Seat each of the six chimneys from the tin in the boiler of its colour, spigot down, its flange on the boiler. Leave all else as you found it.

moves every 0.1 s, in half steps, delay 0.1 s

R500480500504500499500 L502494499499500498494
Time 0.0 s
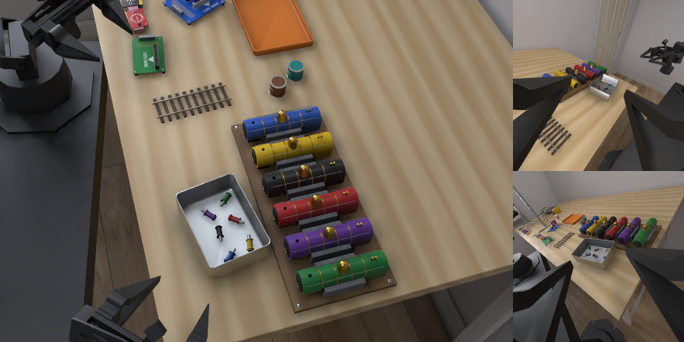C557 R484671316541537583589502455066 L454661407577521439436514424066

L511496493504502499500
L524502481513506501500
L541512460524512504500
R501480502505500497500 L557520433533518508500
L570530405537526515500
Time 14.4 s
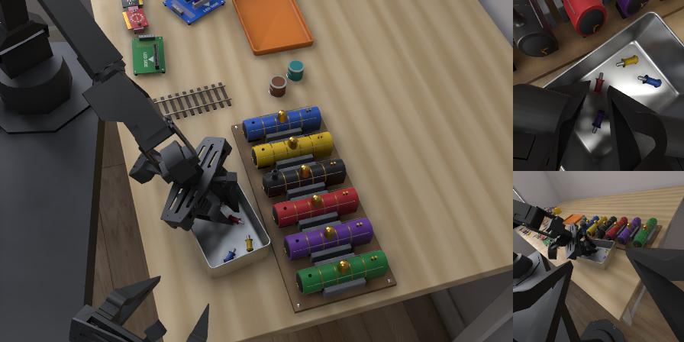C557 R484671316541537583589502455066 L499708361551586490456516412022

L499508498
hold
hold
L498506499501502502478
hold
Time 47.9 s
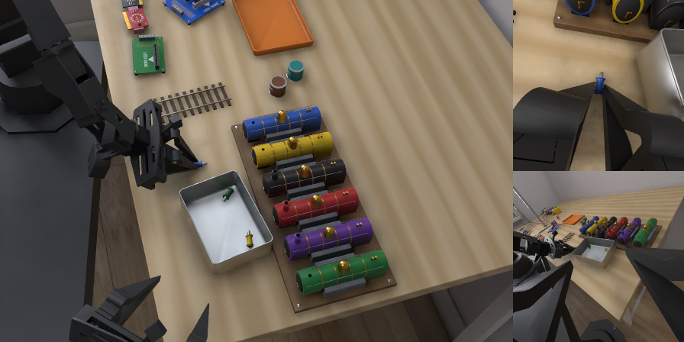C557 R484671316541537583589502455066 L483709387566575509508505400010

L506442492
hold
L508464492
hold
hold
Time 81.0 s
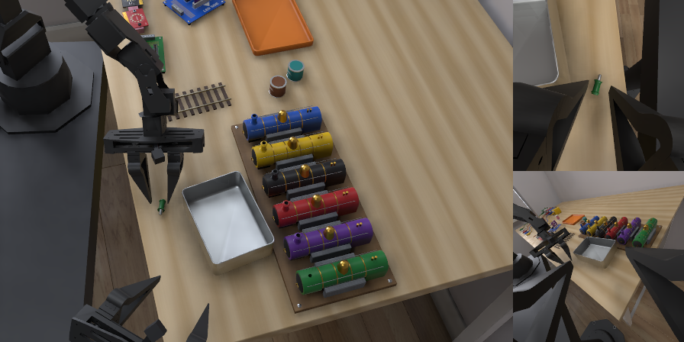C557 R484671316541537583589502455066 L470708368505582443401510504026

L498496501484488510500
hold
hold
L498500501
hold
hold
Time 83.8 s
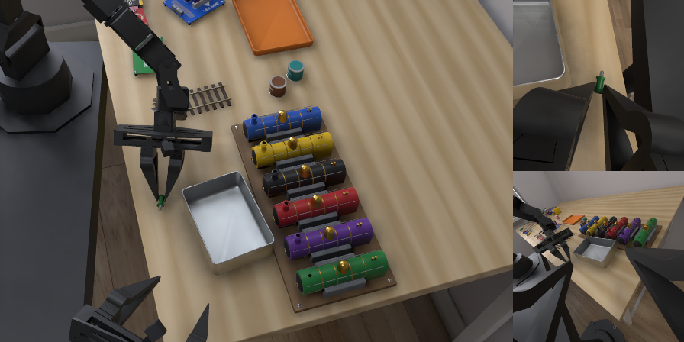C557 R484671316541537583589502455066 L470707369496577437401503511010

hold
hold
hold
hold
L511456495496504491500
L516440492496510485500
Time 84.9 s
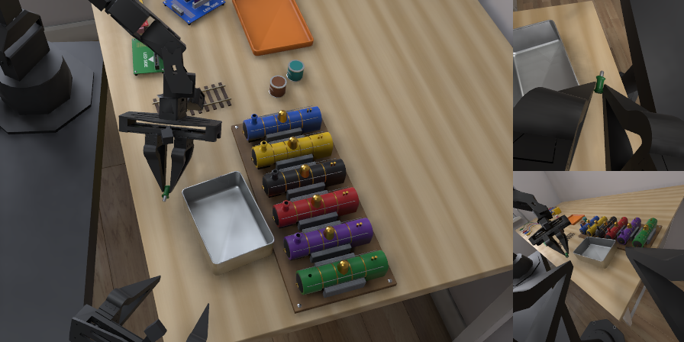C557 R484671316541537583589502455066 L476696366497576436408523532010

L570488453492576436500
L572482452491578432500
L572478450488576431500
L572476450488576431500
L572476450488576431500
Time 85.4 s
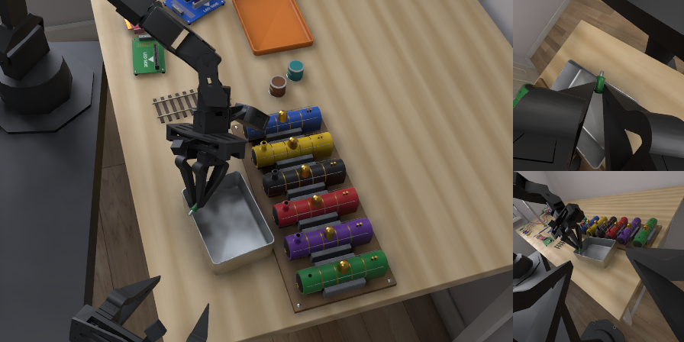C557 R484671316541537583589502455066 L488695359496575434449555566010

L572474450488576429500
L572474450487576427500
L572474450487576427500
L570474451488576424500
L570474451488576424500
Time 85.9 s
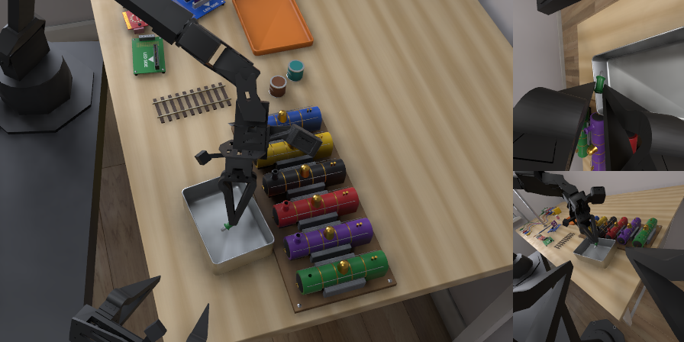C557 R484671316541537583589502455066 L501693350496572431518569570010

L570474451487578421500
L570472451487578421500
L570472451487578419500
L568472451488576416500
L566474452488576416500
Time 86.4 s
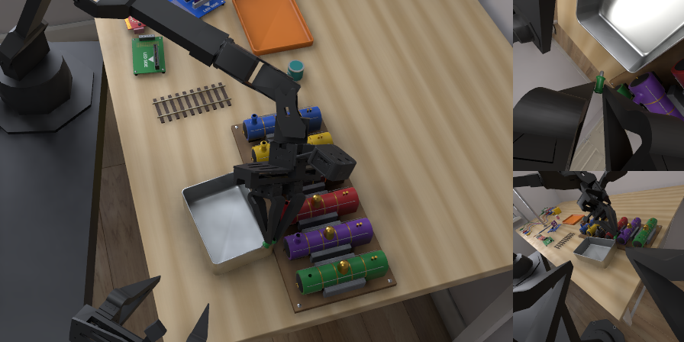C557 R484671316541537583589502455066 L516691340495569428585541533010

L561478455488570423500
L552482462490562430500
L538492471493546448500
L524498481493530467500
L511498487495514483500
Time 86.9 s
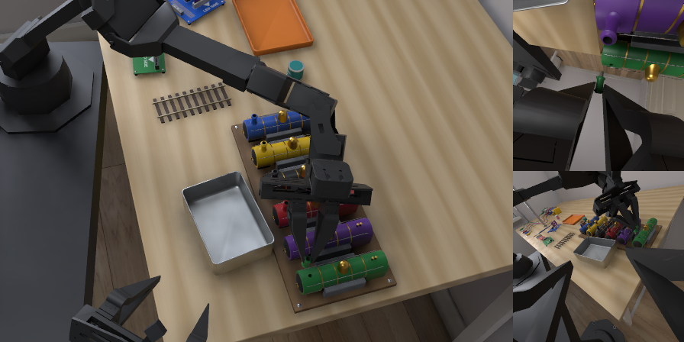C557 R484671316541537583589502455066 L526691334495567426600497491010

L504494491497502495500
L502486493
L500484494496498499500
L500484494
hold
hold
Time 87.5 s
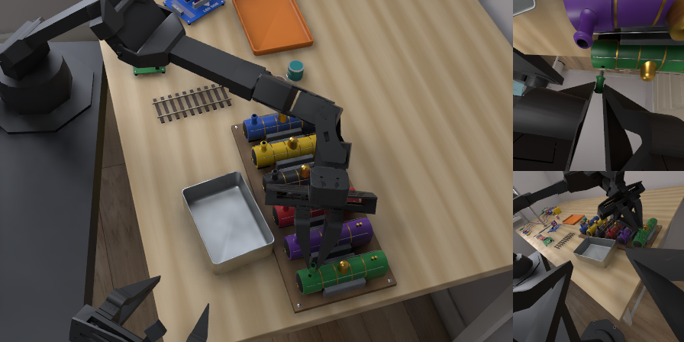C557 R484671316541537583589502455066 L527693333495567426599494488010

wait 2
L501488496
L501494496
L501500496
L501506496
L501508496
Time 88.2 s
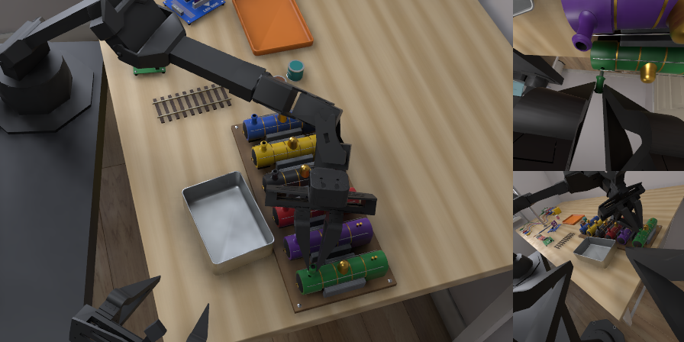C557 R484671316541537583589502455066 L527694333495567426599494488010

L501508496
L501504496
hold
hold
hold
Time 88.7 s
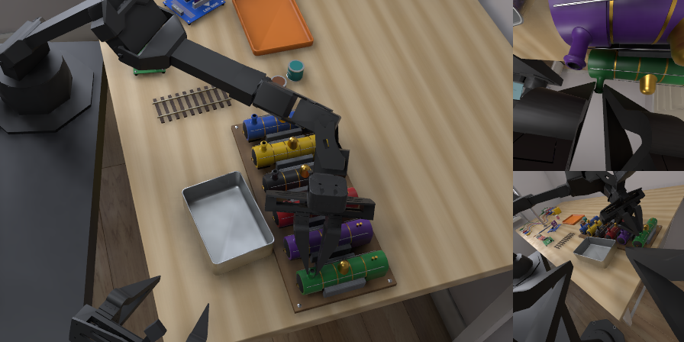C557 R484671316541537583589502455066 L527696333495567425599494488010

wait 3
L501484496497500497500
L503474495497498497516
L505472495
hold
L505472495497500495500
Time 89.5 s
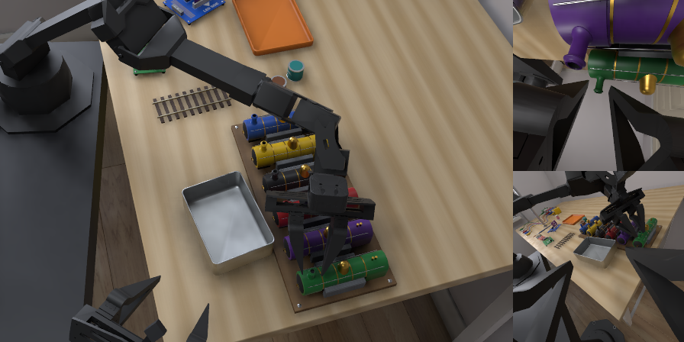C557 R484671316541537583589502455066 L527696332495567425599495489026

L503470495497500495500
L501446498498496494500
L500422500498488494500
L500416500502470501500
L502414499503448505500
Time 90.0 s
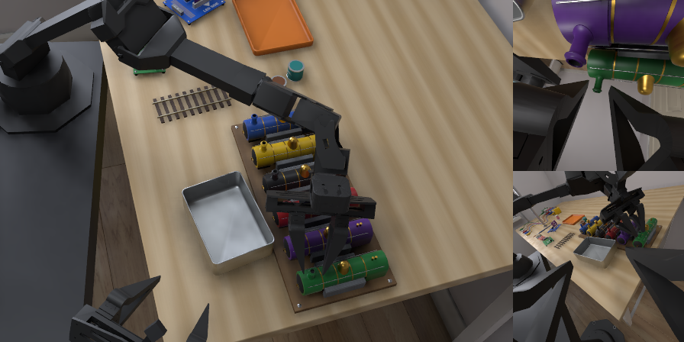C557 R484671316541537583589502455066 L528696333497568427600497493026

L499420498504426507500
L499430498505412505500
L497432497503414497500
L497432495503424487500
L498432494502442477500
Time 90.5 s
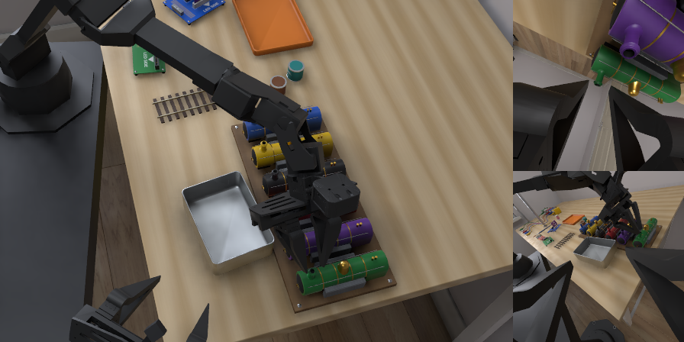C557 R484671316541537583589502455066 L528694333525575439589506544026

L498432494503460472500
L499434496502478475500
hold
hold
hold
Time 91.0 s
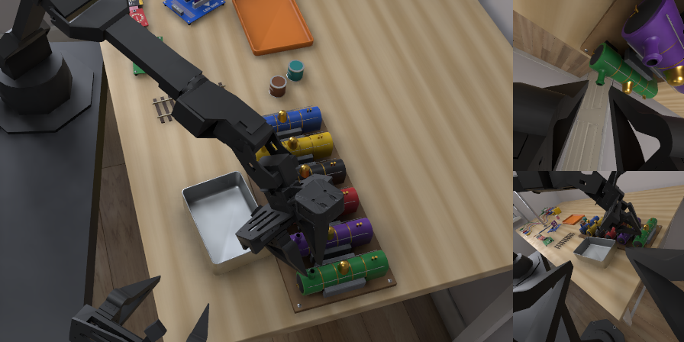C557 R484671316541537583589502455066 L528693333545575451577495564026

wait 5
L501472498497500495500
L501500496499500496500
L500506494
L497508490497502497500
L498502492497502497500
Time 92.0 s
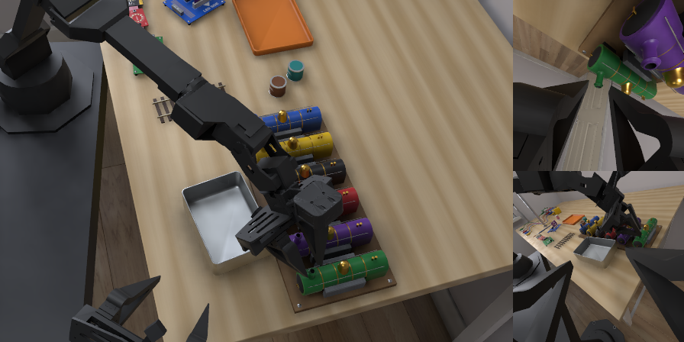C557 R484671316541537583589502455066 L528695333545575451577494564026

L498496492
hold
hold
hold
L499490496498500499474
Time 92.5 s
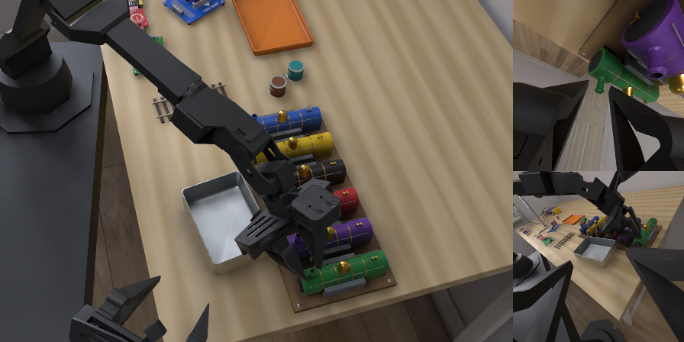C557 R484671316541537583589502455066 L528696332545574451577494563026

hold
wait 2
L501488498498502499500
L504486499498506499500
L504486499498512499500
L504488499498520499500
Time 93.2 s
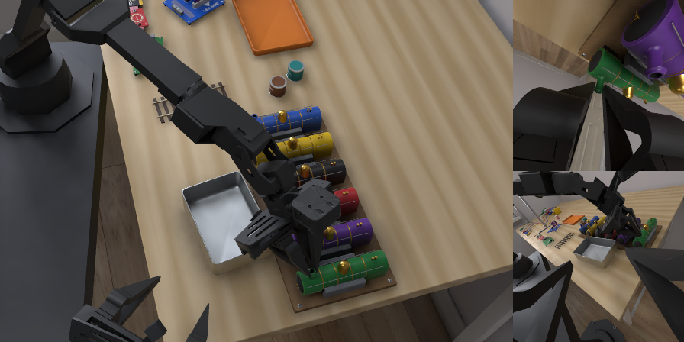C557 R484671316541537583589502455066 L528696332545574450579494562010

L504488499498526501500
L504490499498530501500
L504490499498532501500
L504488499498534501500
L504488499498534501500
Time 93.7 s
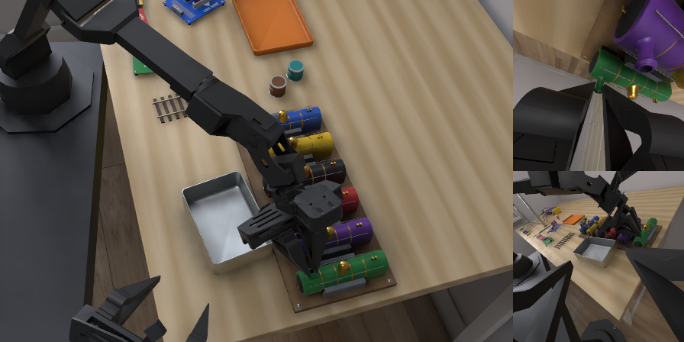C557 R484671316541537583589502455066 L528696332535575444588494547010

L504488499498534501500
L504488499498532499500
L504488499498530499500
L504488499498524499500
L504488499498516499500
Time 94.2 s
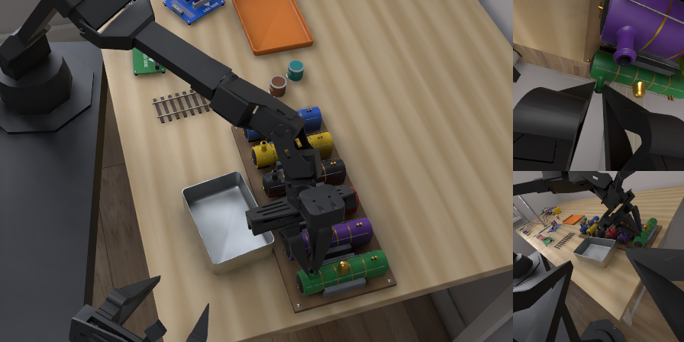C557 R484671316541537583589502455066 L528696332520575437597495524010

hold
hold
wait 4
L504492501
L504496501498498499500
L504498501
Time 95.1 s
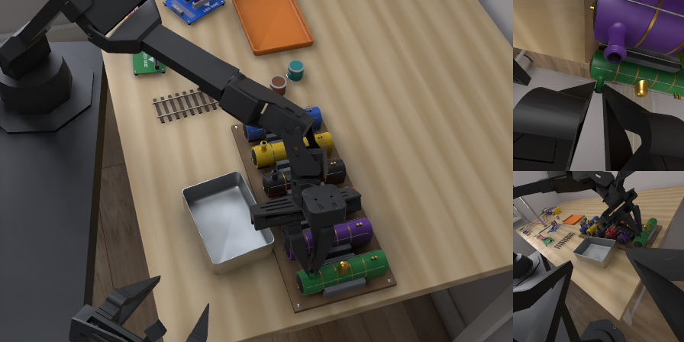C557 R484671316541537583589502455066 L528696332516575436598495519010

hold
L502498501499500498500
L502496501
L504486501499500496500
L504474501499500496516
L504472501
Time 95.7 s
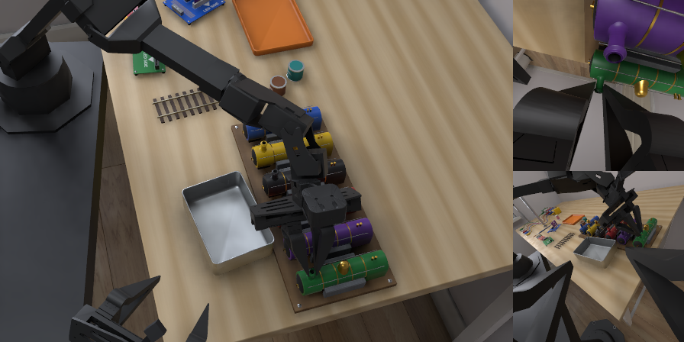C557 R484671316541537583589502455066 L528696332517575435598495520010

hold
hold
L504464499497498495500
L500434500495494495500
L492402502495488495500
